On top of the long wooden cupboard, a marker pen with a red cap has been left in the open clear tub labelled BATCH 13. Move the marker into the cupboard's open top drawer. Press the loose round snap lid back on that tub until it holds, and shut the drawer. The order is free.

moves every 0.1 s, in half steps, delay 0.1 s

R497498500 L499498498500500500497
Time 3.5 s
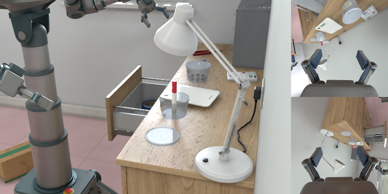C525 R432600460569566528448520583096e331587486 L516592666550557435586473542096e411581707

L499502483
L497508456500500503492
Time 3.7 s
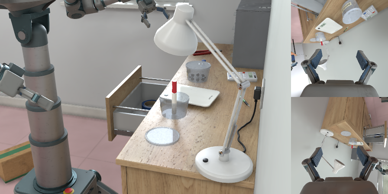C525 R431600460569567528448520583096e331587486 L516593665550557435586473542093e412581706

R500498500 L496518430498498507500
L495524410499498508495
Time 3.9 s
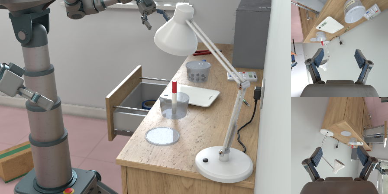C525 R431600460569567528448520583096e331587486 L516595657549558435587475543088e413582706

L496524402499498508500
L496524399496498508496
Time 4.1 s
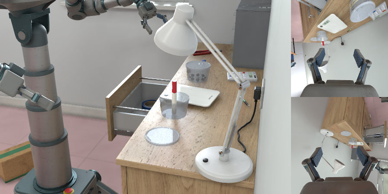C525 R432600460569567528448520583096e331587486 L515598646547560435587478543083e415583705

L495526397496498508500
L495526397498498507495
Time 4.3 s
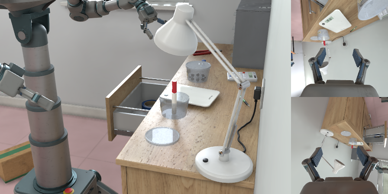C525 R432600460569567528448520583096e331587486 L515601635546560435588482544079e419585703

L496526399498498507500
L496526399498498510495
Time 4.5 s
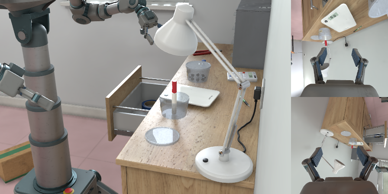C525 R432600460569567528448520583096e331587486 L515604624544561435588485545073e424589699

L496526399498498510500
L495526397498498510496
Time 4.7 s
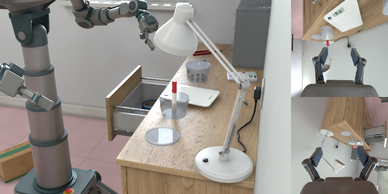C525 R432600460569567528448519583096e331587486 L515608612542563435588488546068e428594693

L496526399498498507500
L496526402498498507495e518556404
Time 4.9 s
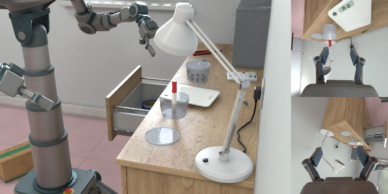C525 R432600460569567528448519583096e331587486 L514611601541563434588491547064e432599685

L496528402498498510500e501566374
L500530403498498510500e498554374
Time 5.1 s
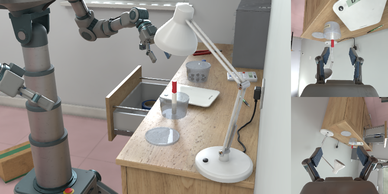C525 R432600460569567528448520583096e331587486 L514614590539564434588495547059e432606671

L505532412498498507500e498536389
L510538429500498506500e497524406
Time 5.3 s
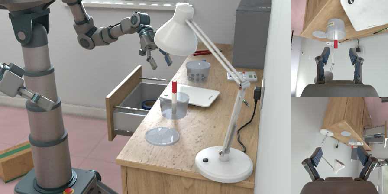C525 R432600459569567528448519583096e331587486 L515618580538565434588498548059e433610659

L514536449e502512433
L512524471498498501500
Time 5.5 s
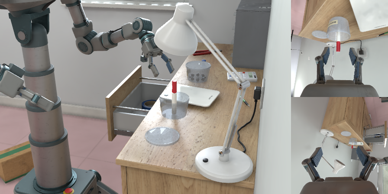C525 R432600459569566528448519583096e331587486 L517622573537566434588499548059e433612651

L507512489
L502504499500500500500
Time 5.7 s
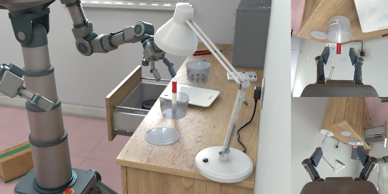C525 R432600459569566528448519583096e331587486 L518624571537565434587500549059e433612649

hold
hold
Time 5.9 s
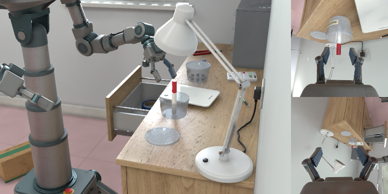C525 R432600460569566528448519583096e331587487 L518624571537566434587500549059e433612649

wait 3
L500494506
hold
